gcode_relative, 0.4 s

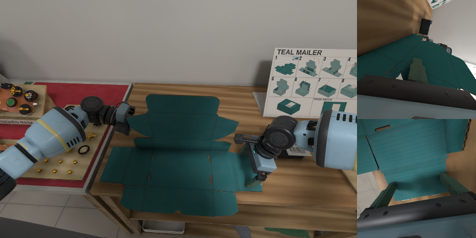R 482 -177 816, -2 17 -98, 100 10 0, 110. L 527 163 917, -2 -96 -28, -1 -28 96, 0. Base. Head 9 46. Camera 169 14 1357, 69 11 -72, 16 -99 0

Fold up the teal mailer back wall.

T1 G91 G1 X0.0 Y0.0 Z0.0 A0.0 B0.0 C0.0 S109.3
T2 G91 G1 X-32.3 Y-7.6 Z-52.5 A21.0 B-0.7 C0.4 S0.0
